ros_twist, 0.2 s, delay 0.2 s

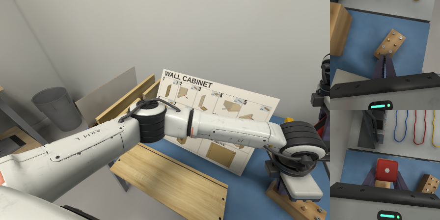R 606 -417 133, -7 -42 -90, -99 16 0, 42. L 391 -272 56, 9 -41 -91, -98 -21 0, 6. Base. Camera 149 27 502, 70 24 -68, 33 -94 0

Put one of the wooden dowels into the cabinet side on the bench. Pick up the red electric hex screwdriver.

right_twist: {linear: {x: 0.000, y: 0.002, z: 0.149}, angular: {x: 0.00, y: 0.00, z: 0.00}}
right_gripper: {position: 0.032}
left_twist: {linear: {x: -0.015, y: 0.029, z: 0.109}, angular: {x: 0.00, y: 0.00, z: 0.13}}
left_gripper: {position: 0.000}
cmd_vel: {linear: {x: 0.000, y: 0.000}, angular: {z: 0.00}}
